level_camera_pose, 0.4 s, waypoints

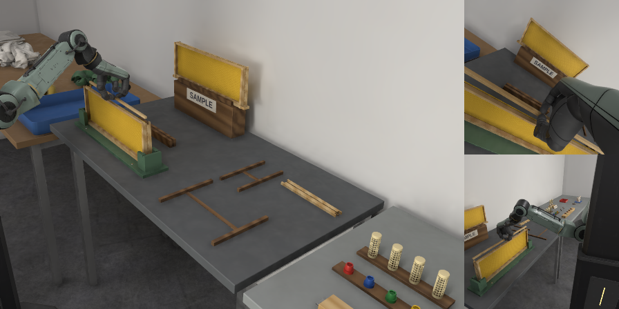R -386 599 1561, 4 100 2, 83 -5 55, 0, tips 22 44 128, 25 66 131, 8 54 76, -14 52 67. Base. Camera 779, 2 46 89, 100 -4 0
R403650640504600502583495555000t500500500i500500500m500500500r500500500 B500500500

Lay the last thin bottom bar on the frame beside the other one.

R403650640503600504581495558000t503514493i503485491m500499501r500499501 B499500500
